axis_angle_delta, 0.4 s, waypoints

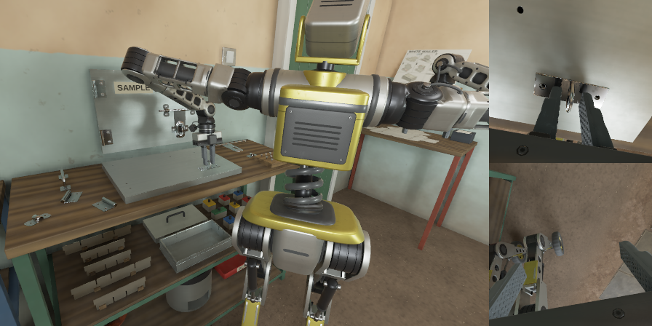R 293 -362 254, 0 0 -100, 0 -100 0, 110. L 226 385 50, -8 -11 -99, 81 -58 0, 22. Base. Camera -635 21 415, 90 23 -36, 27 -96 6

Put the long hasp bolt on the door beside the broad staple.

right position: 0.0 0.0 0.0
left position: 0.6 0.0 0.8; rotation: 0.63 -0.76 -0.16 0.2
base: 0.0 0.0 0.0
